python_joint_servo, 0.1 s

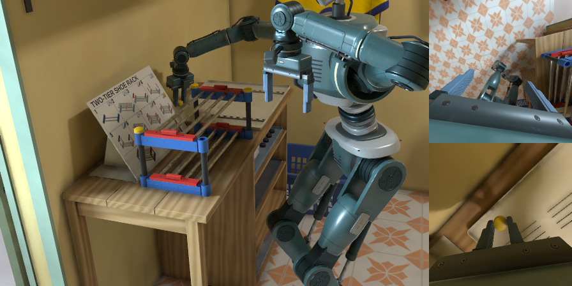R joints 70 79 -88 69 84 -66 -121, 421 -629 62, 8 -16 -98, -91 -42 0, 28. L joints 145 70 -113 127 -57 103 -95, 300 279 352, -1 0 -100, 48 -88 0, 110. Torso joints 380. Base. Camera 738 1361 784, -20 -88 -42, -97 25 -5
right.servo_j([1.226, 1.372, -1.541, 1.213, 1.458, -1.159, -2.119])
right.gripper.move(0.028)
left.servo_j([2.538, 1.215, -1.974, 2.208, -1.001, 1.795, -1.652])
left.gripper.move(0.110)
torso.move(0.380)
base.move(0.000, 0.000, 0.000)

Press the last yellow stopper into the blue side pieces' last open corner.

right.servo_j([1.302, 1.415, -1.482, 1.274, 1.429, -1.294, -2.117])
right.gripper.move(0.020)
